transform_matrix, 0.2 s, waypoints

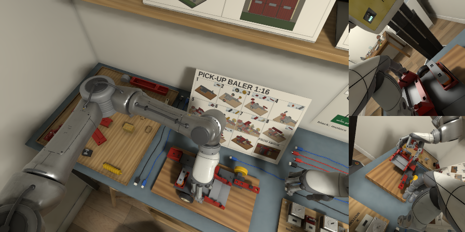R 633 -251 148, 0 1 -100, -23 97 1, 40, tips 14 23 134, 25 79 135, 6 79 135, -11 79 131. L 484 16 123, 6 -22 -97, 96 27 0, 86, tips 11 -2 134, 26 -104 137, 7 -103 135, -11 -47 60. Base. Camera 274 -42 852, 42 35 -84, 61 -79 -2
right matrix: -0.973 -0.232 -0.002 0.633 -0.232 0.973 0.008 -0.251 0.000 0.008 -1.000 0.148; gripper: 0.040; thumb: 0.014 0.023 0.134; index: 0.025 0.079 0.135; middle: 0.006 0.079 0.135; ring: -0.011 0.079 0.131
left matrix: -0.260 0.964 0.063 0.484 0.937 0.267 -0.225 0.016 -0.234 0.001 -0.972 0.123; gripper: 0.086; thumb: 0.011 -0.002 0.134; index: 0.026 -0.104 0.137; middle: 0.007 -0.103 0.135; ring: -0.011 -0.047 0.060
base: 0.000 0.000 0.000

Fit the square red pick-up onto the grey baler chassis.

right matrix: -0.973 -0.232 -0.002 0.633 -0.232 0.973 0.008 -0.250 0.000 0.008 -1.000 0.148; ring: -0.011 0.080 0.131
left matrix: -0.260 0.963 0.064 0.483 0.936 0.268 -0.226 0.016 -0.235 0.002 -0.972 0.124; gripper: 0.071; thumb: 0.011 -0.047 0.128; index: 0.025 -0.085 0.139; middle: 0.007 -0.079 0.133
